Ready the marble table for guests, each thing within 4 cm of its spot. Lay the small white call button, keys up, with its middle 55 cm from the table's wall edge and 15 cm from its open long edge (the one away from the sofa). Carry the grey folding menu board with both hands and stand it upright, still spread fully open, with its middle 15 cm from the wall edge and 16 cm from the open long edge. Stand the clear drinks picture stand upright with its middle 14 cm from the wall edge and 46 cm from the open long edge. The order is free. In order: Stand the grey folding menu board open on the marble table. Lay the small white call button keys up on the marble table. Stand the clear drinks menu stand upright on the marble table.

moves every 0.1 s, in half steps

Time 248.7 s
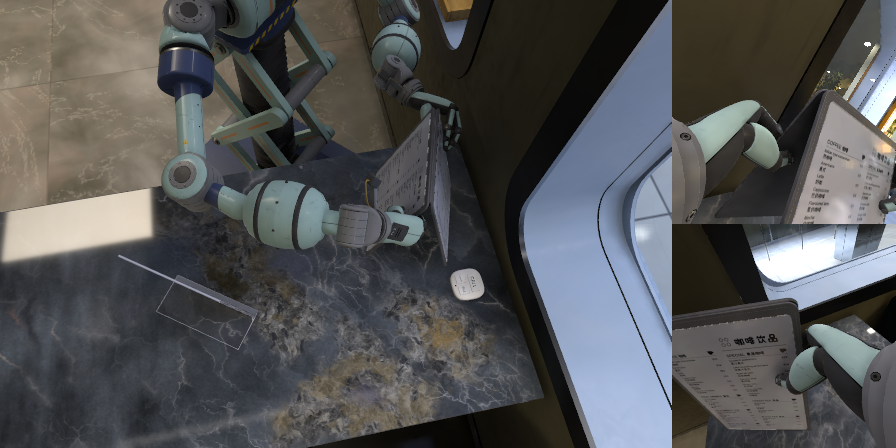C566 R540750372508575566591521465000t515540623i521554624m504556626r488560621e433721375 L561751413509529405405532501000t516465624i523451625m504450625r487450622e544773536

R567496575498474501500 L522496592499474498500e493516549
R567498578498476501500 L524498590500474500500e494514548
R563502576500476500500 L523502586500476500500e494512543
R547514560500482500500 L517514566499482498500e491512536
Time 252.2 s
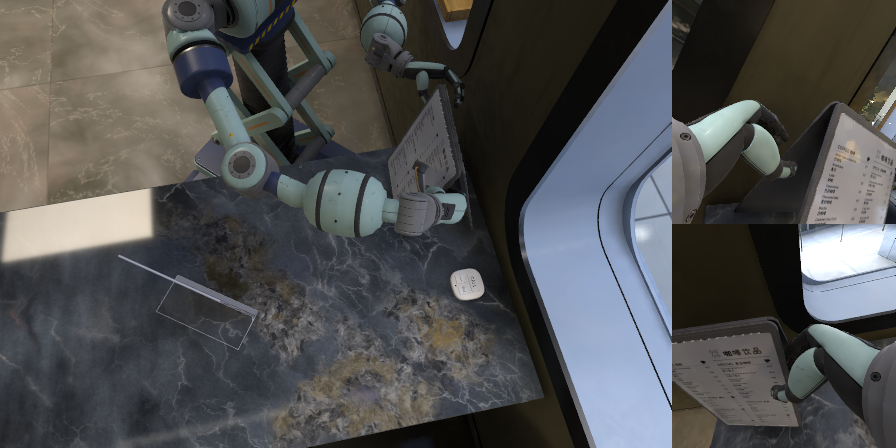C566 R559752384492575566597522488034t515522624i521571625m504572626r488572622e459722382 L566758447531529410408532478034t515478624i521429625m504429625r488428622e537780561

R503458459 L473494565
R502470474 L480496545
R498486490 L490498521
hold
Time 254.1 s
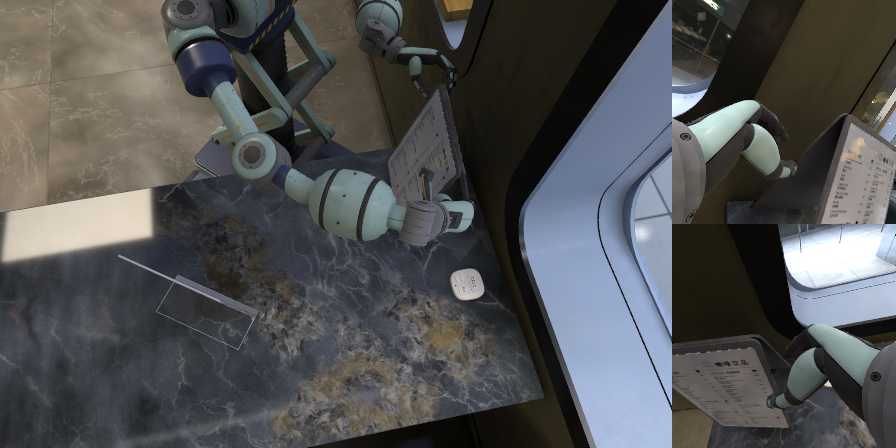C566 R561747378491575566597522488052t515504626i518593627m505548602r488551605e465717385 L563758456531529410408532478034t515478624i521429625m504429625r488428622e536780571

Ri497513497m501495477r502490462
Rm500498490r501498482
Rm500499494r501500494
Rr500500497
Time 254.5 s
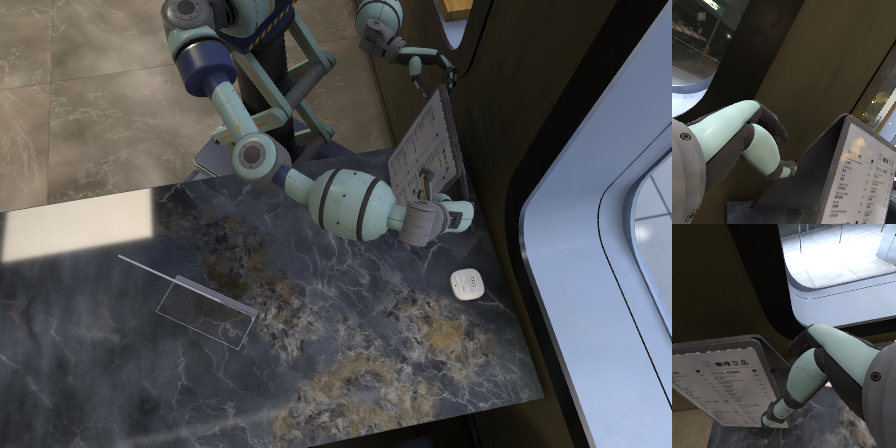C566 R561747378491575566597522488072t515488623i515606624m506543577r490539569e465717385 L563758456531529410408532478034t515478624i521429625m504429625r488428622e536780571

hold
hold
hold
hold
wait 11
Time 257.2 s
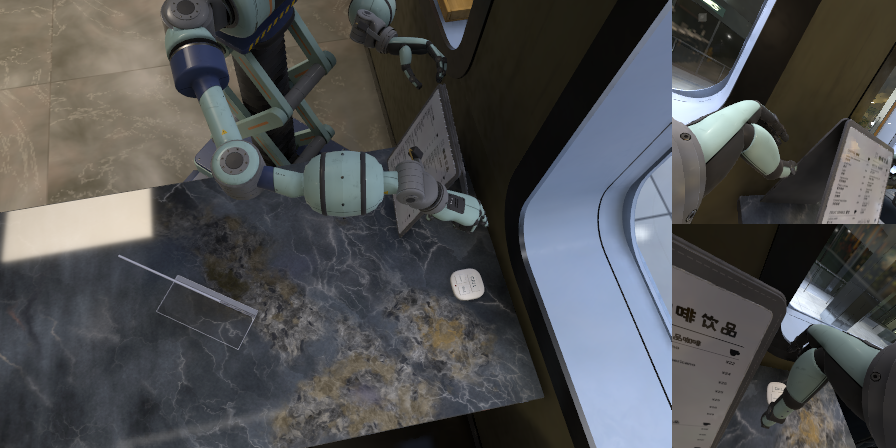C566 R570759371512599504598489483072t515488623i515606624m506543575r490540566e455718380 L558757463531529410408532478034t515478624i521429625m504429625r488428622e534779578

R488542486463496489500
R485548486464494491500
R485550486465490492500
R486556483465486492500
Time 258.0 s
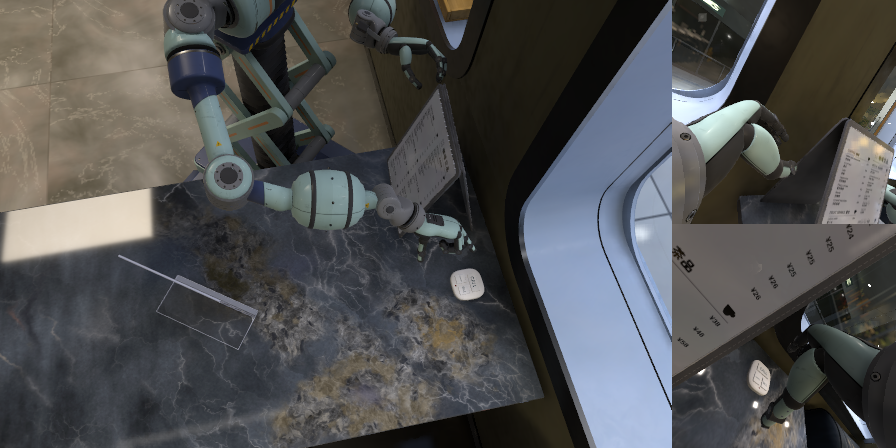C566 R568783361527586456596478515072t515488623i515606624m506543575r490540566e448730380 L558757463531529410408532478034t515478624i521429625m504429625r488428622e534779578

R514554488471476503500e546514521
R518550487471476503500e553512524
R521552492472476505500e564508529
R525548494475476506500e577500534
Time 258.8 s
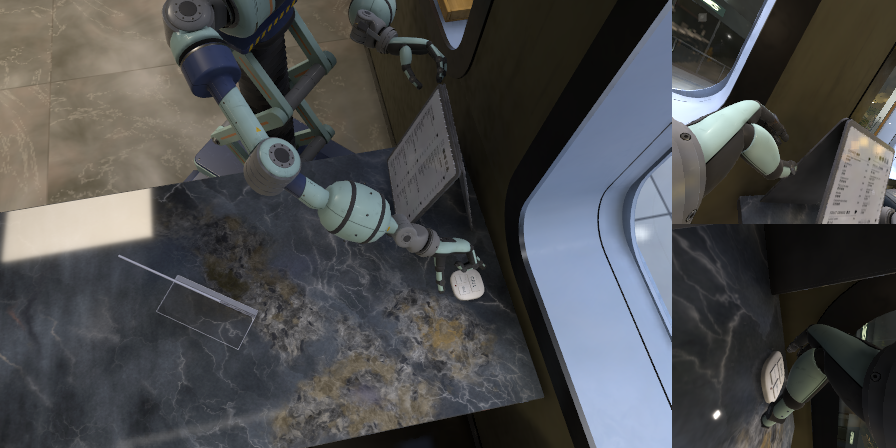C566 R581802354539568438586498551072t515488623i515606624m506543575r490540566e469730389 L558757463531529410408532478034t515478624i521429625m504429625r488428622e534779578

R497504509494494502500
hold
hold
hold
hold
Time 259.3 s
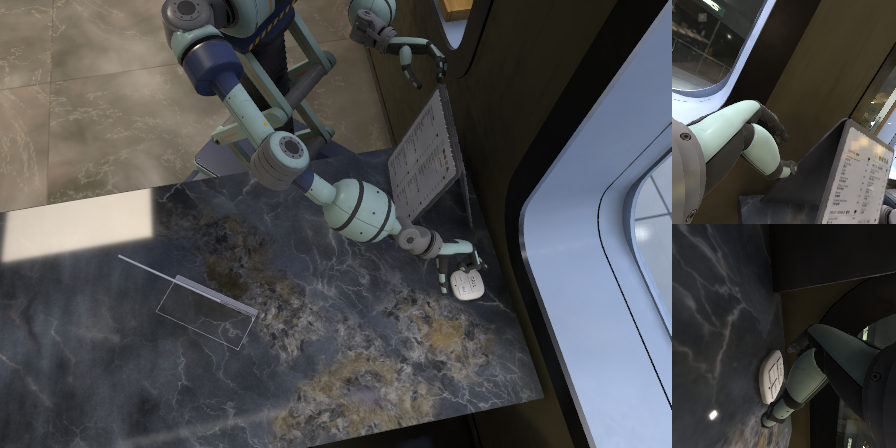C566 R582802353540567437585499553072t515488623i515606624m506543575r490540566e473727391 L558757463531529410408532478034t515478624i521429625m504429625r488428622e534779578

hold
R484500519
hold
hold
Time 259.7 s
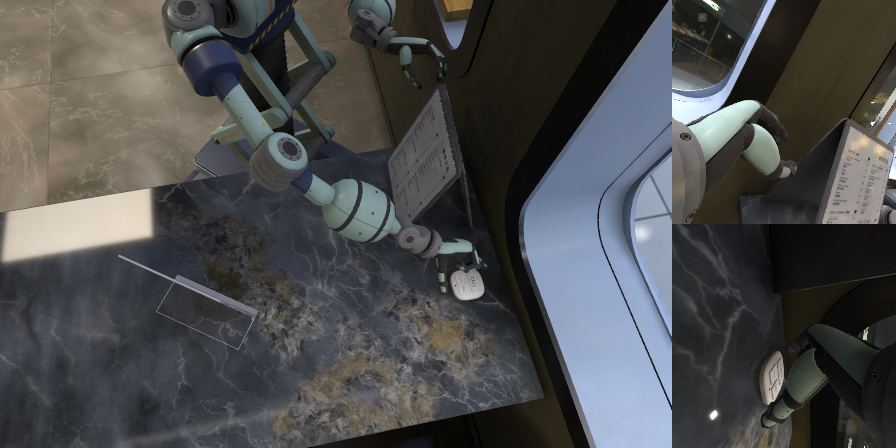C566 R582802353540567437585499553072t515488623i515606624m506543575r490540566e472728391 L558757463531529410408532478034t515478624i521429625m504429625r488428622e534779578

hold
hold
hold
hold
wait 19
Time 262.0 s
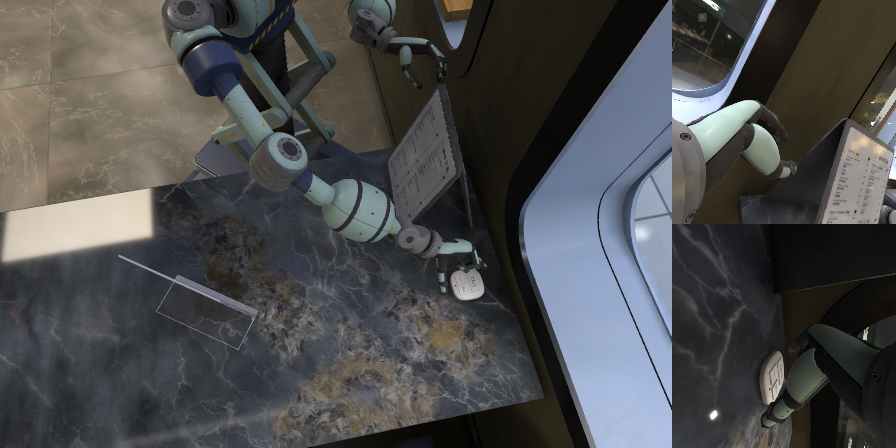C566 R582802353540567437585499553072t515488623i515606624m506543575r490540566e472728391 L558757463531529410408532478034t515478624i521429625m504429625r488428622e534779578

hold
hold
hold
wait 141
R485506513
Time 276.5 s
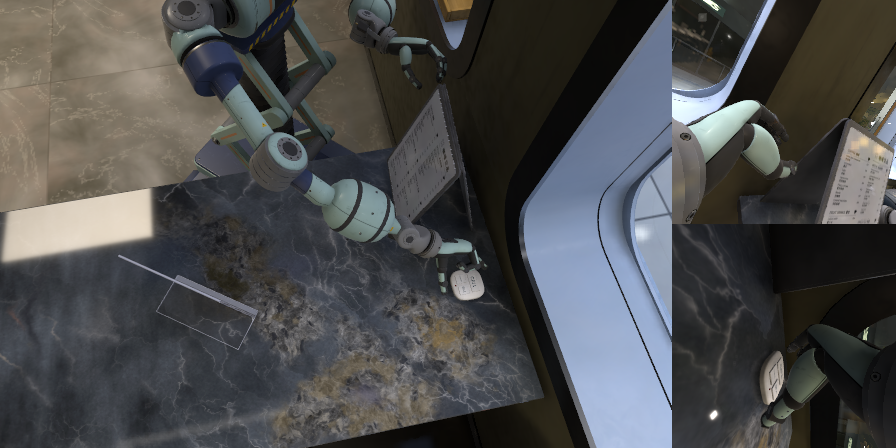C566 R582802353540567437585499553072t515488623i515606624m506543575r490540566e472728391 L558757463531529410408532478034t515478624i521429625m504429625r488428622e534779578

R486510512
R488510511
R490508510
R487508509
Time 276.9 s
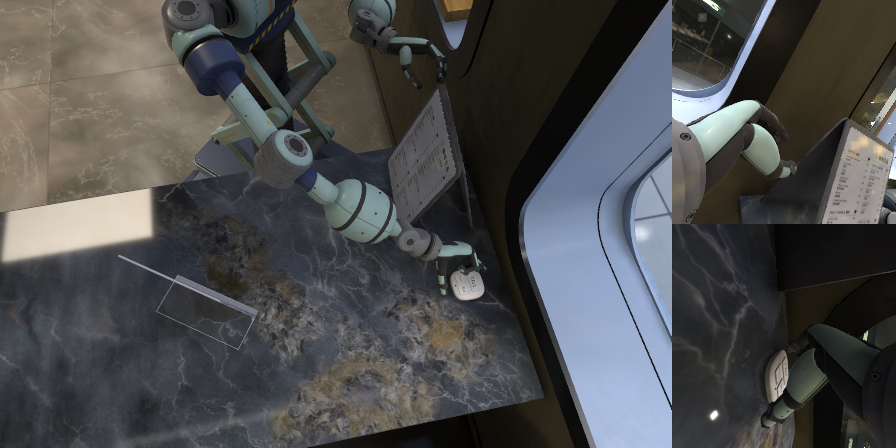C566 R582804352540567437585499553072t515488623i515606624m506543575r490540566e475728393 L558757463531529410408532478034t515478624i521429625m504429625r488428622e534779578

R486506512
R484508511
R483510514
R483510514
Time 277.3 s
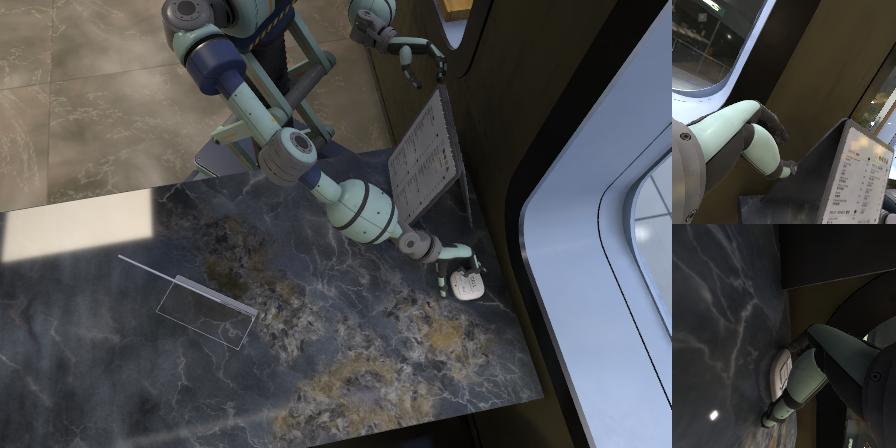C566 R582806352540567437585499553072t515488623i515606624m506543575r490540566e477729394 L558757463531529410408532478034t515478624i521429625m504429625r488428622e534779578

R485510513e515524521
R483496514t502501501e514508512 L498498501
R482496513e518498515
hold
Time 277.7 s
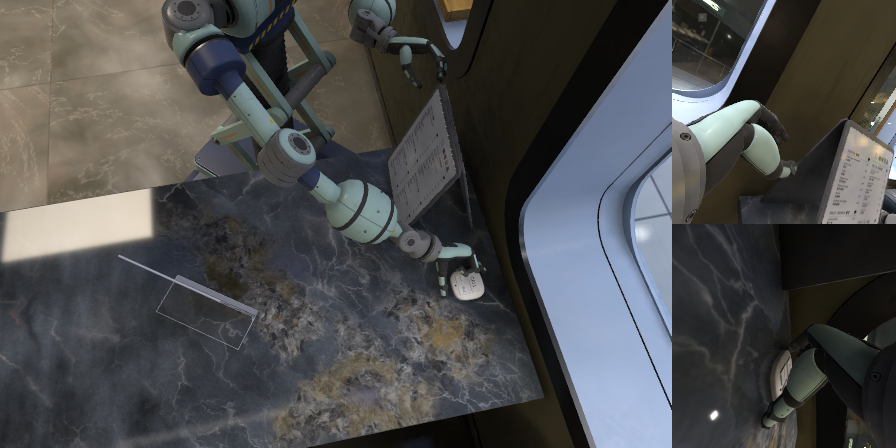C566 R582806353540567437585499553072t514487623i515606624m506543575r490540566e476729394 L558757463531529410408532478034t515478624i521429625m504429625r488428622e534779578

hold
hold
hold
Rt501503501i500498501
Rt501506502i500495502
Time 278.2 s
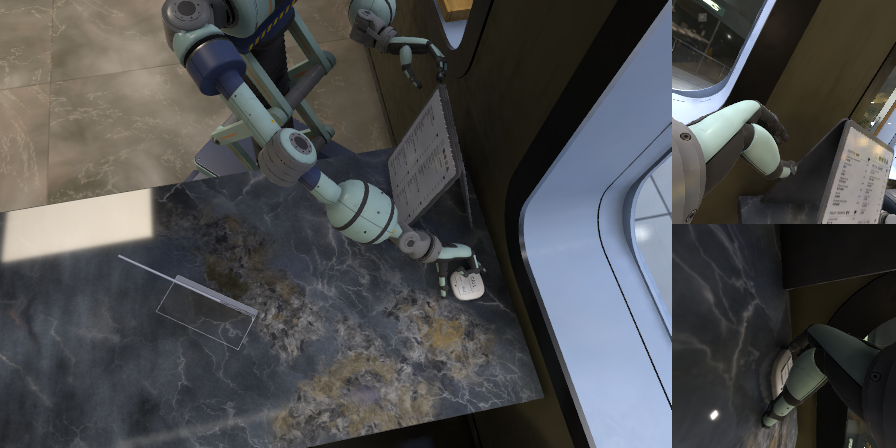C566 R582806352540567437585499553071t514488623i515605624m506543575r490540566e476729394 L558757463531529410408532478034t515478624i521429625m504429625r488428622e534779578

Rt501509502i500492502
Rt501511501i500490501
Rt501511500i500498500
Rt501511500i500505499
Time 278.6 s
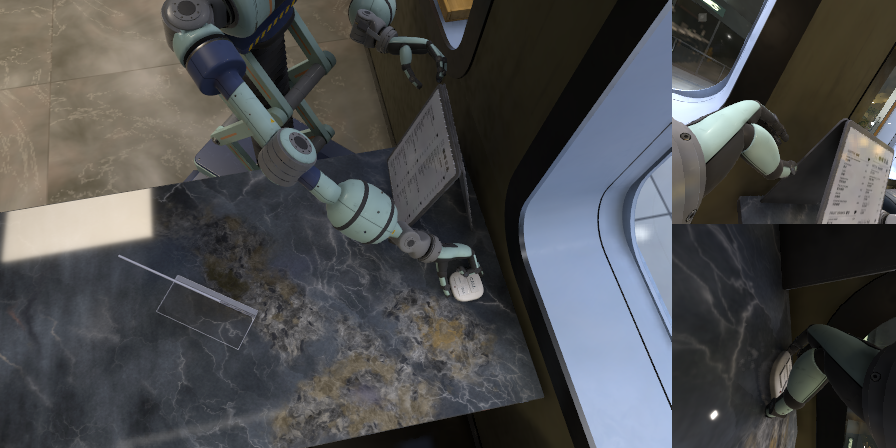C566 R582806352540567437585499553056t513499624i515597626m506543575r490540566e476729394 L558757463531529410408532478034t515478624i521429625m504429625r488428622e534779578

Rt501505501i500503500
Rt502507501i500490501m500500498r500500498
Rt503513501i501481502m500500497r500500497
Rt503517500i501480500m500500497r500500497
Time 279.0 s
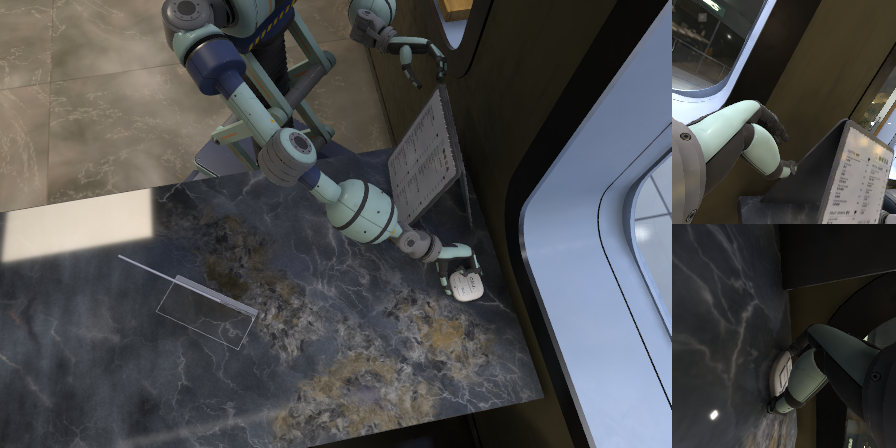C566 R582806352540567437585499553050t513503625i515592626m506543573r490540564e476729394 L558757463531529410408532478034t515478624i521429625m504429625r488428622e534779578

Rt502517500m500500497r500500497
Rt502518500m500500497r500500497
Rm500500497r500500497
Rt503518500m500500497r500500497
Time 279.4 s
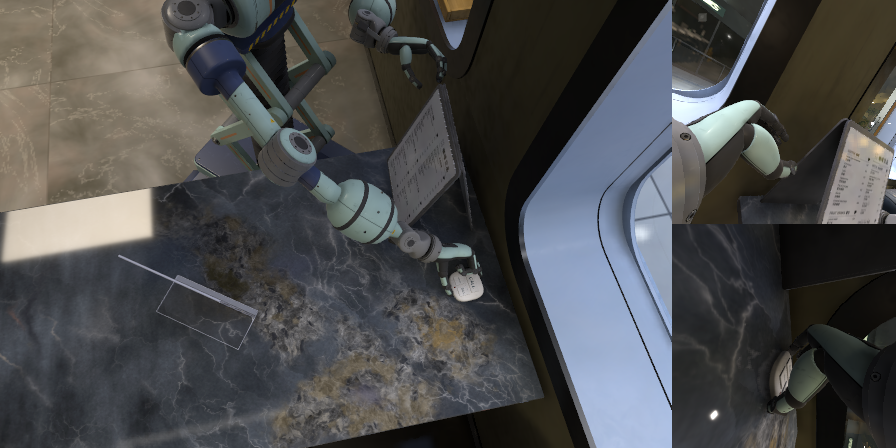C566 R582806352540567437585499553049t513503625i515591626m506543569r490540560e476729394 L558757463531529410408532478034t515478624i521429625m504429625r488428622e534779578

Rm500500497r500501497
R484494511
R484476511i501485501m500500497r500501498
R479458505499498498500
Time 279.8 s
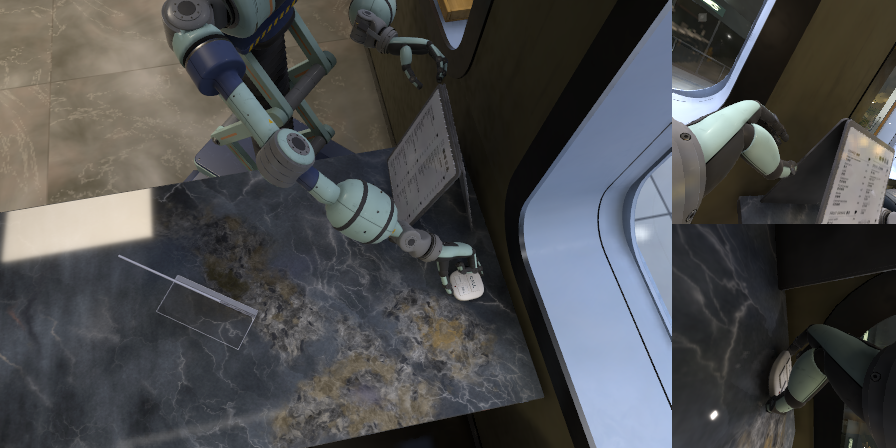C566 R582803352540567437585499553049t514503625i515592626m506543565r490541557e475728393 L558757463531529410408532478034t515478624i521429625m504429625r488428622e534779578

R459458483499492498500
R436470467499482498500t500517500m500501498r500501499e494464487
R426480471500474497500i501484500e481480484
R423496488502468499500e475498486
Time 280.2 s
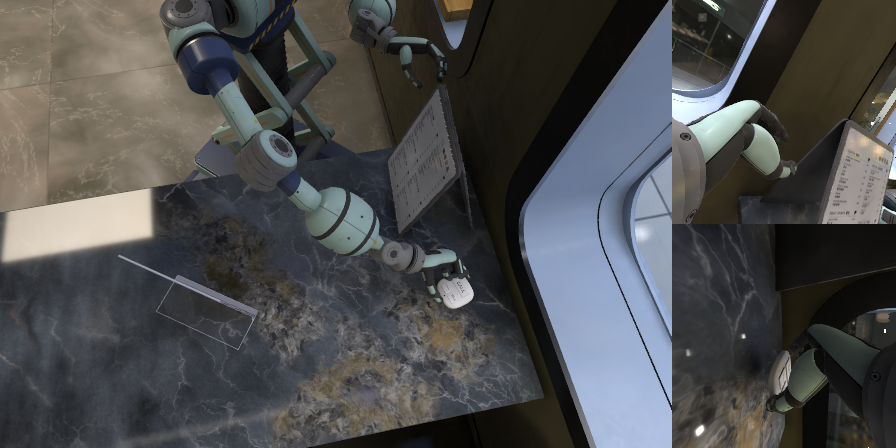C566 R571797346550566444575498566048t514504625i515591626m506544563r490542556e467719386 L558757463531529410408532478034t515478624i521429625m504429625r488428622e534779578

R426500505500466500500e472506485
R428498516500466500500e470512485
R430496522500466500500e471516486
R429496528500466500500e469516487
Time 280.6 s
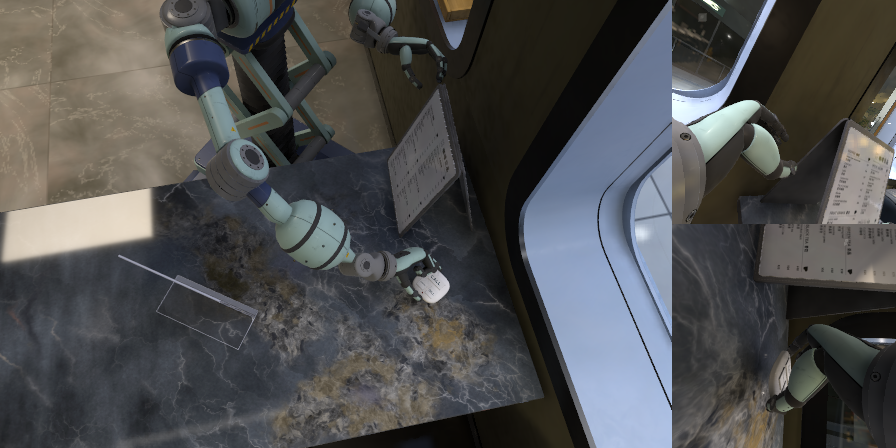C566 R556797350563566459556499583048t514504625i515591626m506544563r490542556e454717380 L558757463531529410408532478034t515478624i521429625m504429625r488428622e534779578

R426498534502466499500e463518489
R423498539502466499500e459518490
R418496543500466500500e454514490
R417496546500466500500t500517499m500501500r500501499e458514493
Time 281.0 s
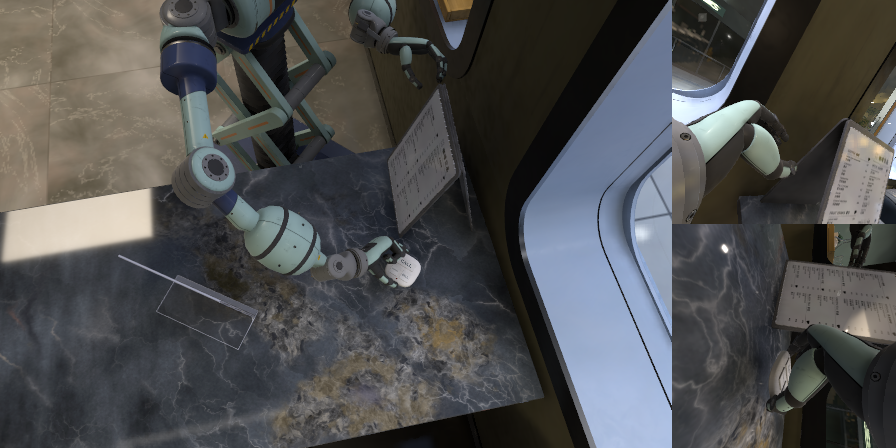C566 R542797358571566474536499593048t514504625i515591626m506544563r490542556e439717375 L558757463531529410408532478034t515478624i521429625m504429625r488428622e534779578

R416496547500468500500e459510494
R414496548500470500500
R416494547502474499500
R414496545500478500500e456508499
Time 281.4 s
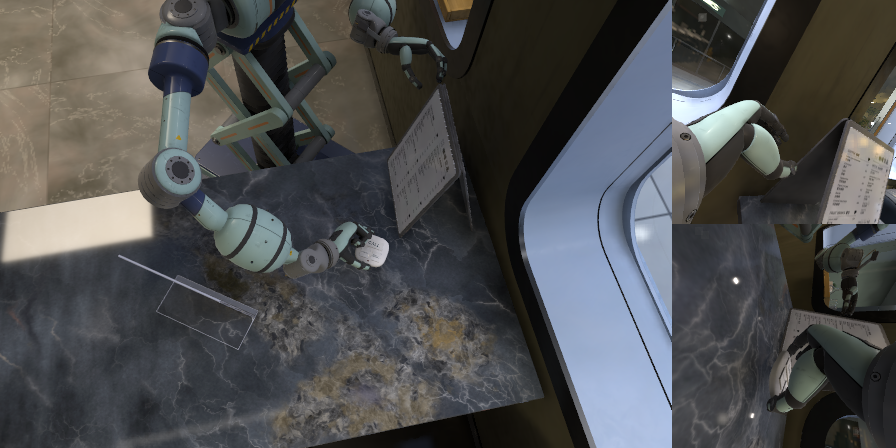C566 R522797370575566492512498599048t513505625i515591626m506545563r490543555e424715374 L558757463531529410408532478034t515478624i521429625m504429625r488428622e534779578

R410496546500480500500e448506502
R409496544500480500500e447506505
R409496541500484500500
R408498540500486500500
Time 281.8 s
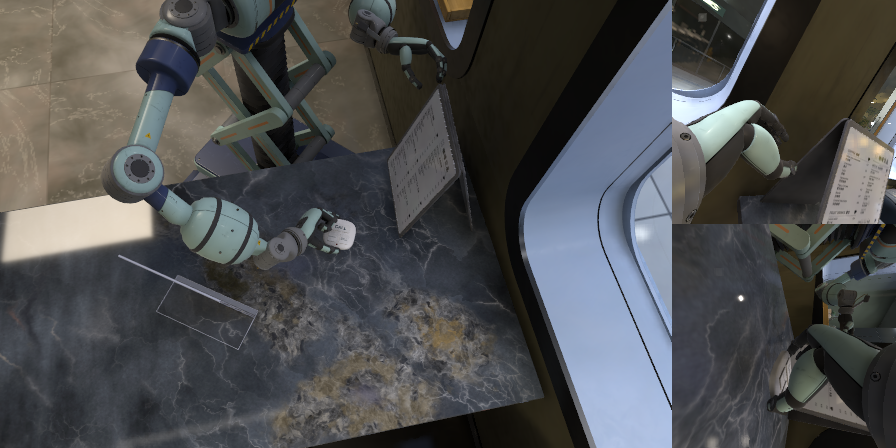C566 R502797380575566501499499600048t513505625i515591626m506545563r490543555e407715376 L558757463531529410408532478034t515478624i521429625m504429625r488428622e534779578

R410496539502488499500
R409496537502492499500
R405496535500494500500
R404496533
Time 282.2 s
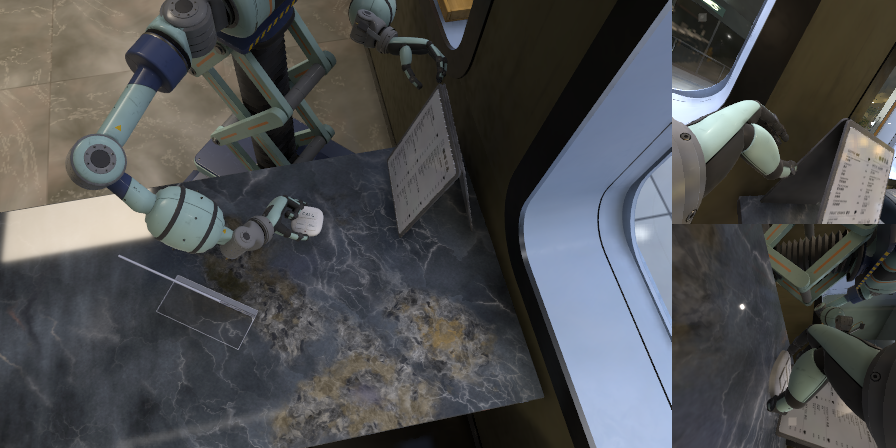C566 R482797388575566506493499600048t513505625i515591626m506545563r490543555e389714382 L558757463531529410408532478034t515478624i521429625m504429625r488428622e534779578

R402498531
R405500528
R410502524
R422510521500502500500
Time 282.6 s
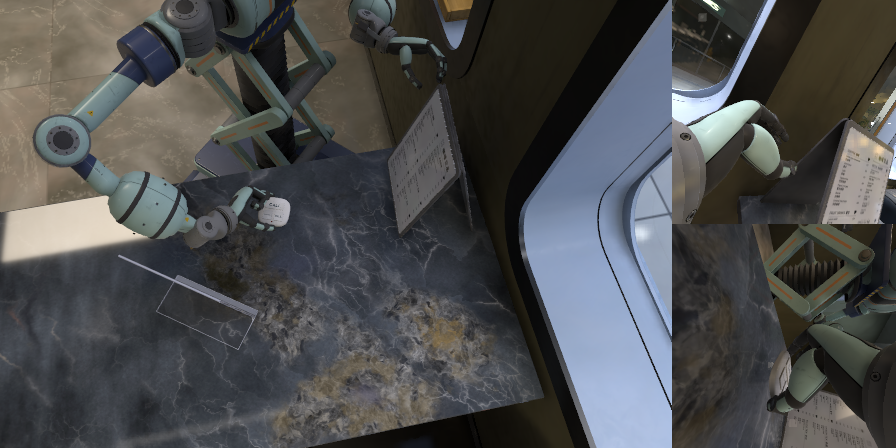C566 R462798394575566505494499600048t513505625i515591626m506545563r490543555e372713392 L558757463531529410408532478034t515478624i521429625m504429625r488428622e534779578

R455526512
R482538505
R496534501
R498522501
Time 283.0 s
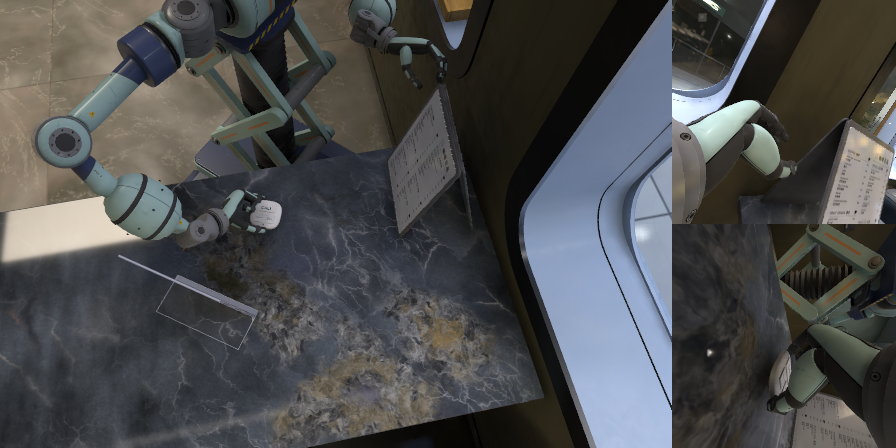C566 R458805395575566505494499600048t513505625i515591626m506545563r490543555e372713392 L558757463531529410408532478034t515478624i521429625m504429625r488428622e534779578

hold
hold
hold
hold
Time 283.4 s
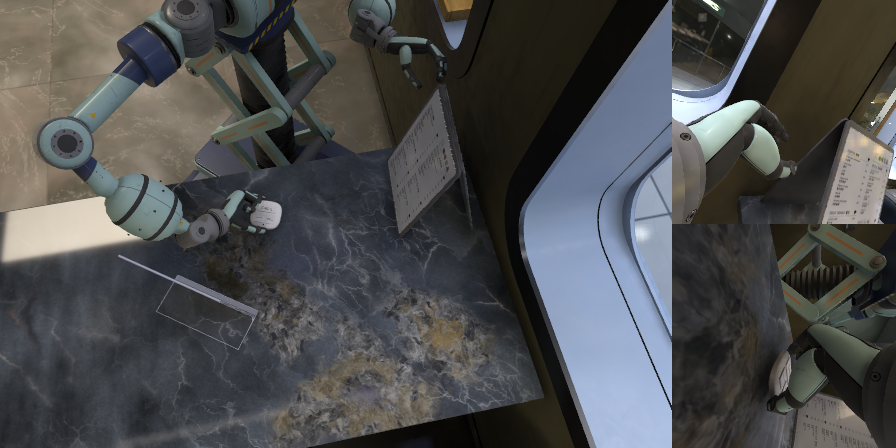C566 R458806396575566505494499600048t513505625i515591626m506545563r490543555e372713391 L558757463531529410408532478034t515478624i521429625m504429625r488428622e534779578

hold
hold
R500498500
R502498499
hold
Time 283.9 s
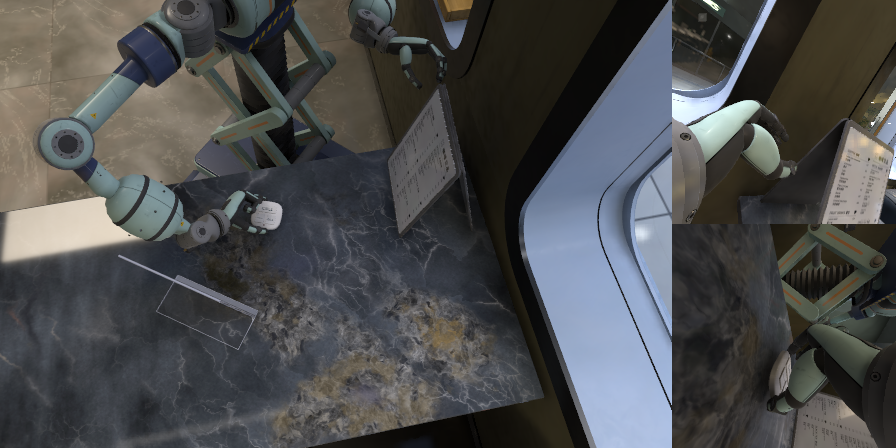C566 R458806395575566505494499600048t513505625i515591626m506545563r490543555e373713391 L558757463531529410408532478034t515478624i521429625m504429625r488428622e534779578

hold
hold
Rt500510500i501489501
Rt500502500i500497500
Rt500499500i500501500
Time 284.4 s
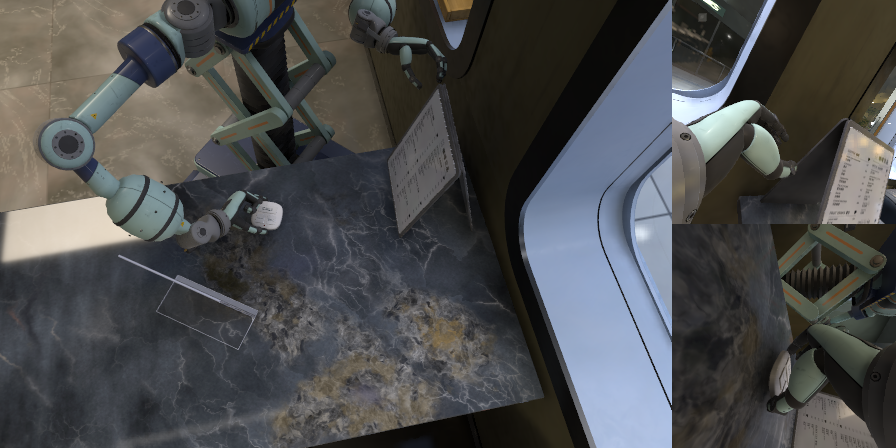C566 R458806395575566505494499600050t513504624i516592626m506545563r490543555e373713391 L558757463531529410408532478034t515478624i521429625m504429625r488428622e534779578

hold
Ri500501500
Rt500499500i500501500m500500501r500500501
Rt501493500i500506500m500499505r500498504
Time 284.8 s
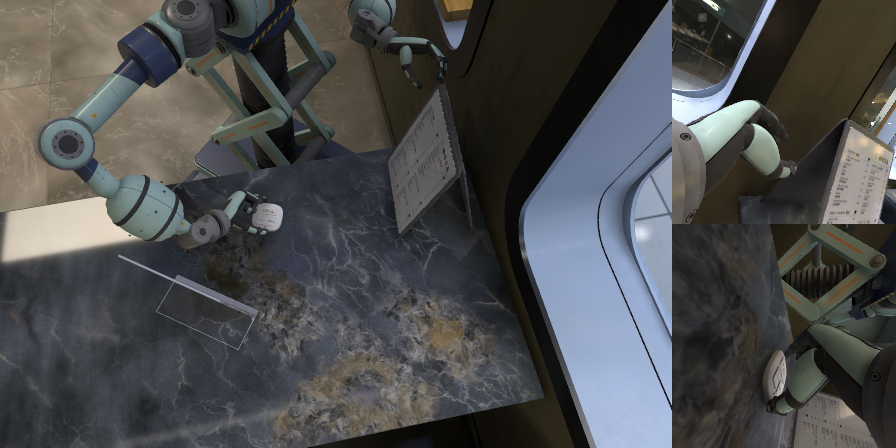C566 R458806395575566505494499600051t513503624i516593626m506545563r490543556e373713391 L558757463531529410408532478034t515478624i521429625m504429625r488428622e534779578

Rt501490500i499509499m500500506r500497506
Rt501491500m500500506r500497507
Rm500500505r500499506
Rm500499504r500500504
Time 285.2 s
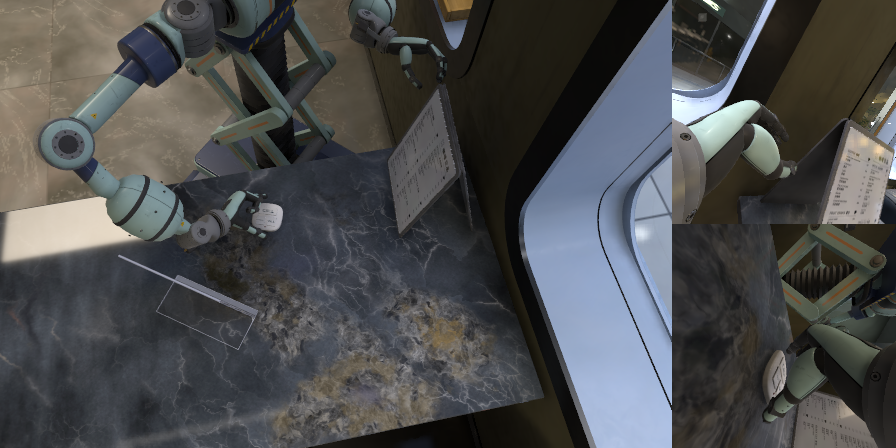C566 R458806395575566505494499600066t514492624i515602625m506545571r490540563e373713391 L558757463531529410408532478034t515478624i521429625m504429625r488428622e534779578

Rm500499503
Rm500499502r500500501
hold
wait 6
R498484501
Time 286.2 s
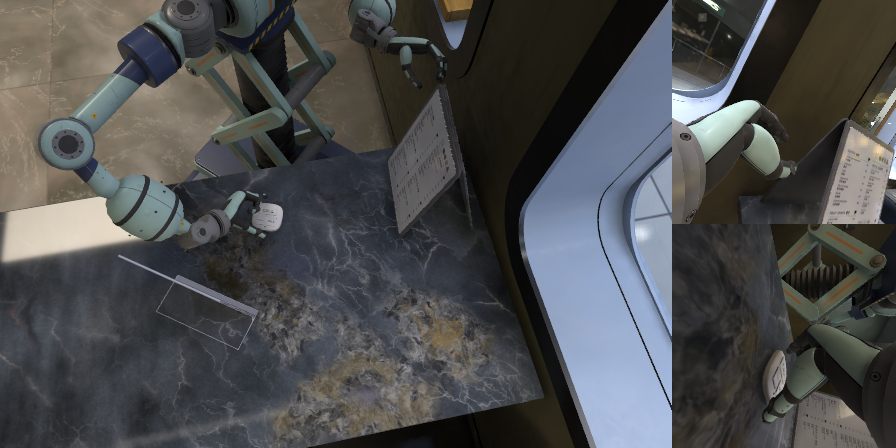C566 R458805395575566505494499600065t515492624i515602625m506543574r490540566e373713391 L558757463531529410408532478034t515478624i521429625m504429625r488428622e534779578

R498468501
R497456502
R497452502
R498458501
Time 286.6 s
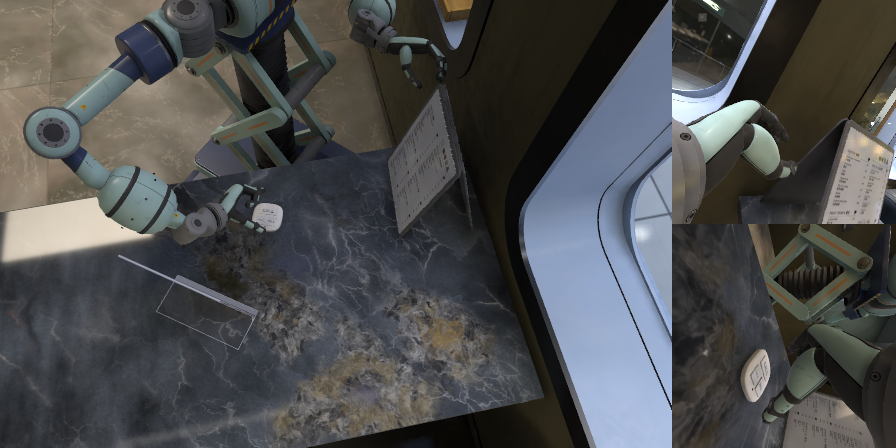C566 R458796395575566505495499600065t515492624i515602625m506543574r490540566e367712395 L558757463531529410408532478034t515478624i521429625m504429625r488428622e534779578

R498472501
R498486501
R498494501
R498498501
hold
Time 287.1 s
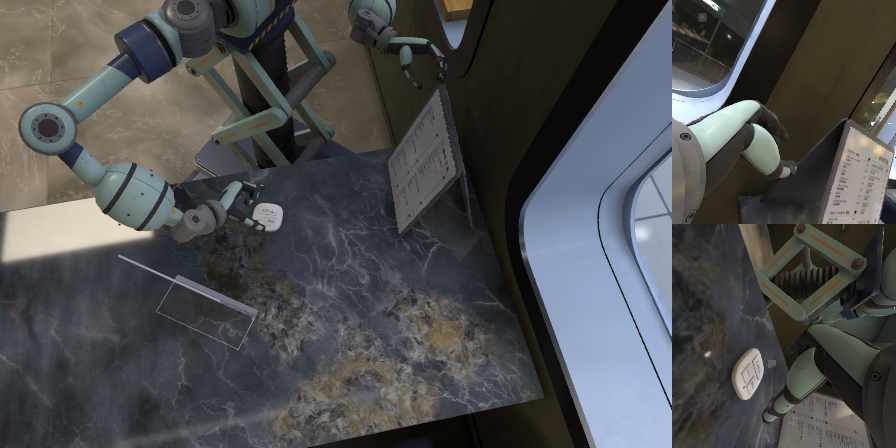C566 R458794395575566505494499600065t515492624i515602625m506543574r490540566e366711397 L558757463531529410408532478034t515478624i521429625m504429625r488428622e534779578

hold
Ri501501500m500500504r500500501
Rt500498500i503502500m499503521r500498513
Rt500497499i505503499m498525542r498510539
Rt501496499i505503500m498549544r497547553
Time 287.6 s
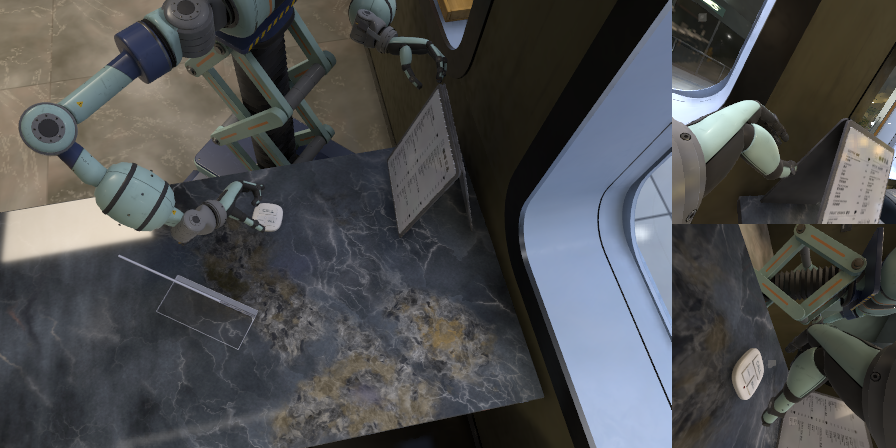C566 R458794395575566505494499600074t515490624i519603625m505556609r489542595e366711397 L558757463531529410408532478034t515478624i521429625m504429625r488428622e534779578

Rm499557527r496564539
Rm500534508r500547516
Rm500518500r501526500
Rr501511498
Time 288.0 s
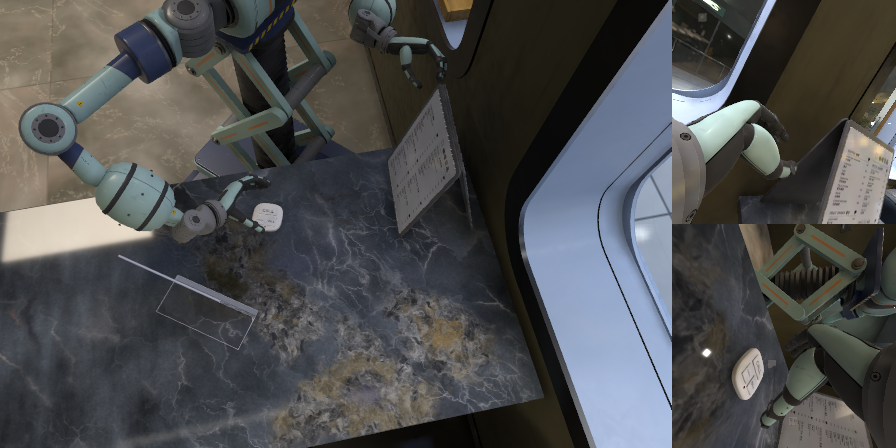C566 R458794395575566505494499600096t515488623i521606624m504603625r488602623e366711397 L558757463531529410408532478034t515478624i521429625m504429625r488428622e534779578

R497498500t500502501i500494502m500498500r500502498
R494494492494494502500t500505501i500490501m500491500r500494499
R490488482489488505500t500508501i500488501m500488500r500490500
R486484473483482507500t500510501i500489500m500489500r500490500
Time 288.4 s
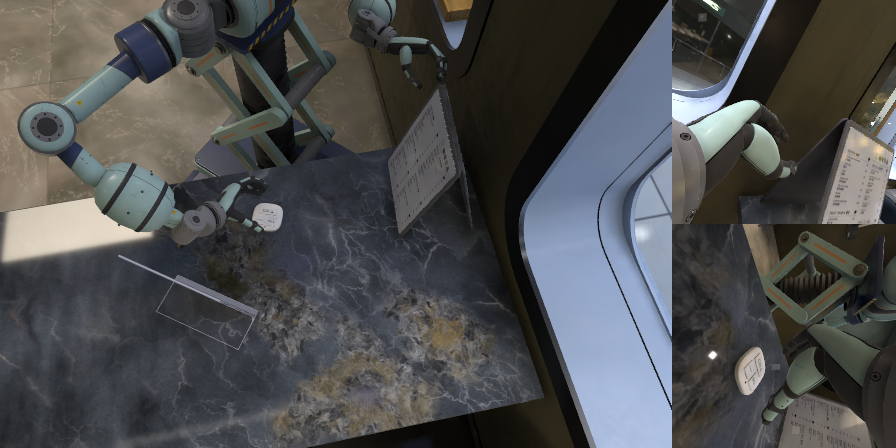C566 R457792393574567506490503599089t516492624i521595626m504596625r488598621e366711397 L558757463531529410408532478034t515478624i521429625m504429625r488428622e534779578

R482480467477476509500t499511501i500490500m500489500r500490500
R480478465475474510500t499508499i500490500m500489500r500490500
R480476465475472510500t500506499i500490500m500489500r500489500
R480474468475472510500t500507499i500489500m500489500r500489500
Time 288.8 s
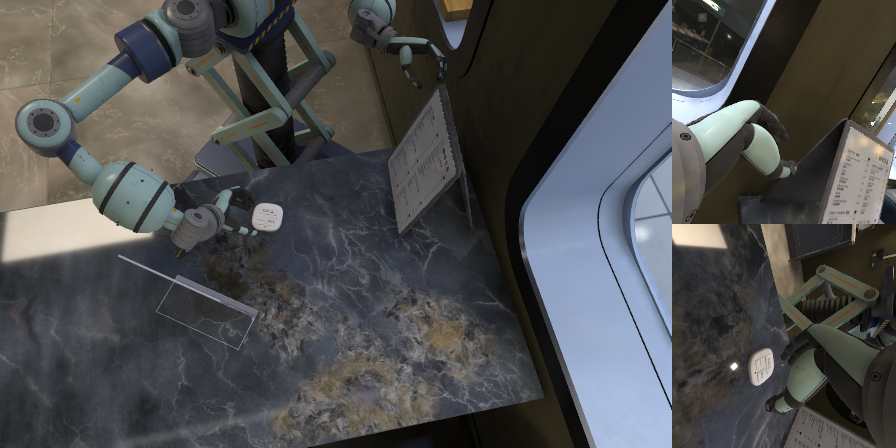C566 R453787384566575507467521592061t515505625i521581626m504580625r488583621e366710397 L558757463531529410408532478034t515478624i521429625m504429625r488428622e534779578

R480474468475472510500t500509500i500495500m500495500r500489500
R479474470475472510500t500510500i500495500m500495500r500495500
R481472472475472510500t500511500i500497500r500496500
R479470473477472509500t500502500m500498500
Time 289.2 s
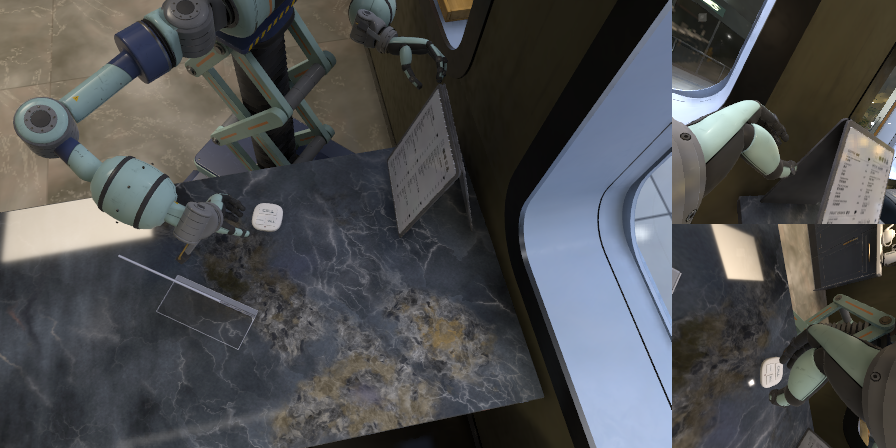C566 R448782378559581505447534578042t515517624i521574626m504574625r488575622e366709396 L558757463531529410408532478034t515478624i521429625m504429625r488428622e534779578

R479470473477472509500t500506499i500494499m500497499
R478468476477472509500t500501500i500499500m500499500
R479468480479472508500
R479466480477470506500t500507500i500498500m500499500
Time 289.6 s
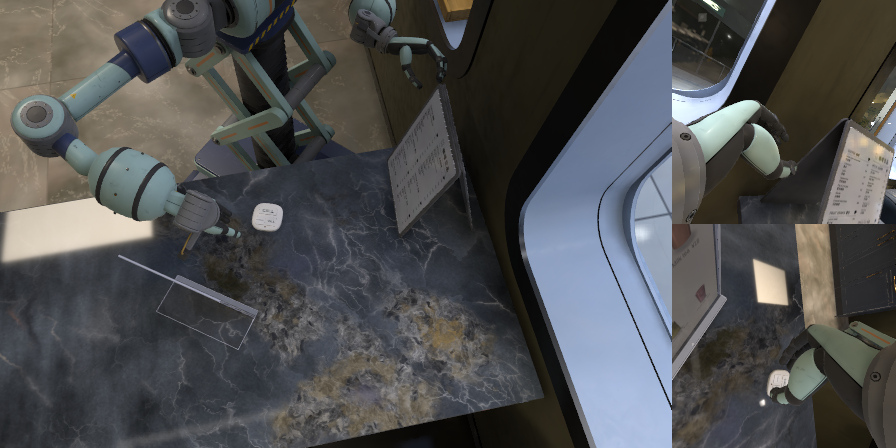C566 R444776373553585503432541561039t515518624i521572625m504573625r488574621e366708397 L558757463531529410408532478034t515478624i521429625m504429625r488428622e534779578

R477466482477470506500t500502500i500501500m500501500
R479464483479470508500
R478462486479470508500
R479460488477470506500
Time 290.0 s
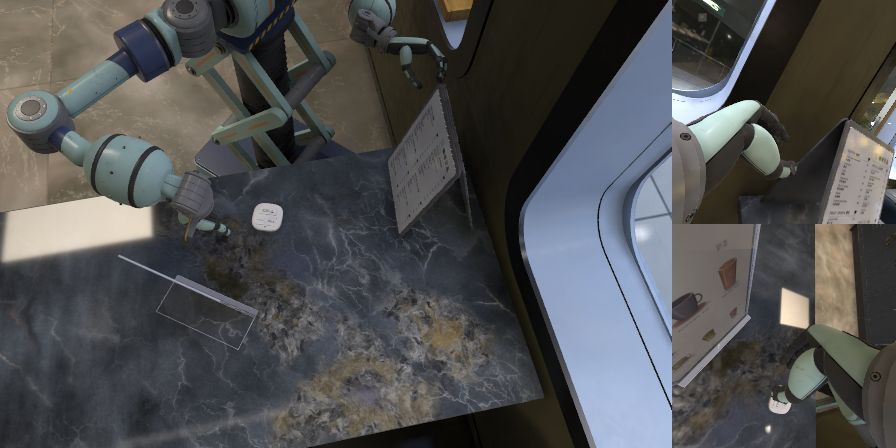C566 R439767368547588500417545533037t515521624i521573625m504573625r488574621e364707399 L558757463531529410408532478034t515478624i521429625m504429625r488428622e534779578

R478458489479468505500
R479456490480468507500
R479456490482468505500e507504493
R479456490481468504500e502508496
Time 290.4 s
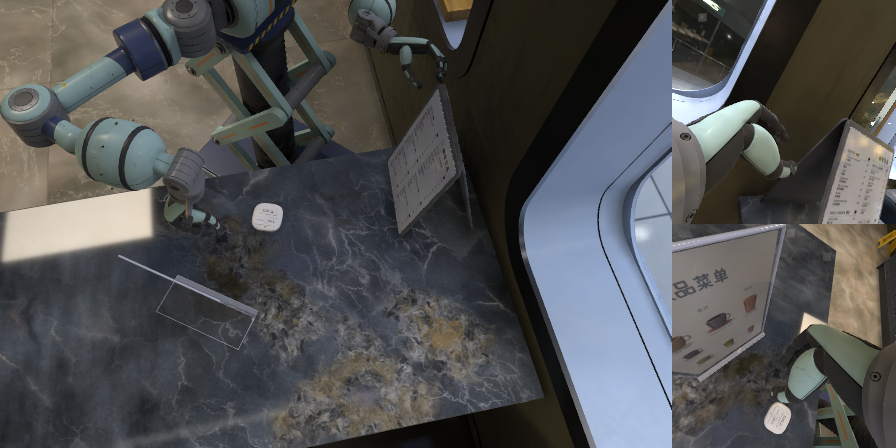C566 R434758366544590498410544504038t515521624i521573625m504573625r488574621e361707402 L558757463531529410408532478034t515478624i521429625m504429625r488428622e534779578

R479454490481468504500e500496500
R480454492483466504500e500478500
R480454492483466504500e501470502
R481452487483466504500e500468503
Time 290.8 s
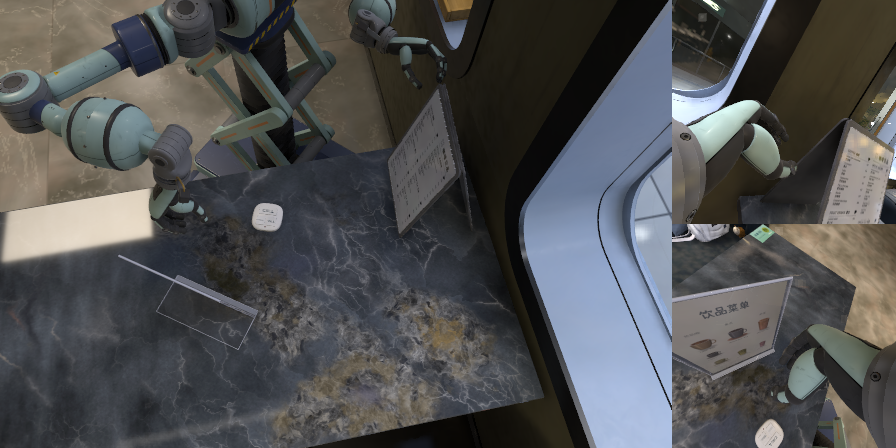C566 R430747364541591496411539475038t515521624i521573625m504573625r488574621e357703407 L558757463531529410408532478034t515478624i521429625m504429625r488428622e534779578

R481454484483466504500e501476502
R482456481482466503500
R483456475484466501500
R484456470484466501500
